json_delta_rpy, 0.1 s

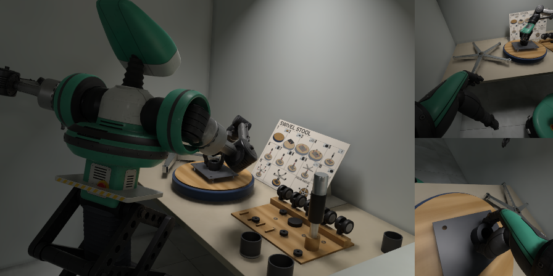R 601 -50 104, -2 0 -100, -8 100 0, 39, tips 18 19 124, 23 74 125, 4 73 125, -10 43 56, -22 42 51. L 371 524 229, -15 -46 -88, -96 29 1, 96, tips 15 12 123, 21 -106 124, 4 -106 125, -12 -107 122, -28 -104 102. Base. Camera -989 -841 761, 85 44 -29, 48 -88 5

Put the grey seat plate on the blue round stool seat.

{"right": {"position": {"x": -0.5, "y": 0.8, "z": -1.8}, "grip": 0.26, "thumb": {"thumb_x": -1.3, "thumb_y": -0.5, "thumb_z": 0.9}}}
